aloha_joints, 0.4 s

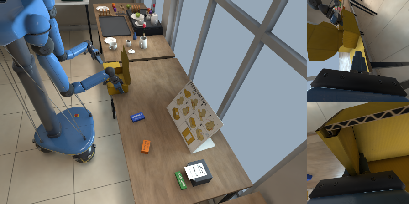R joints -15 2 103 -5 -85 14, 517 -121 804, 37 0 -93, 0 100 0, 13. L joints 45 -6 94 67 -107 -3, 395 251 829, 40 -84 -36, -26 28 -93, 0. Torso joints 658. Base. Camera 330 -1303 1971, 25 63 -73, 96 -28 9
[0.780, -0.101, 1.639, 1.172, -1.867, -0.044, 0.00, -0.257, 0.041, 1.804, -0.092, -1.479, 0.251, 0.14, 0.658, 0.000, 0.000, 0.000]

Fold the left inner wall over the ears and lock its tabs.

[0.901, -0.062, 1.367, 1.138, -1.816, -0.570, 0.00, -0.258, 0.029, 1.806, -0.095, -1.460, 0.250, 0.04, 0.658, 0.000, 0.000, 0.000]
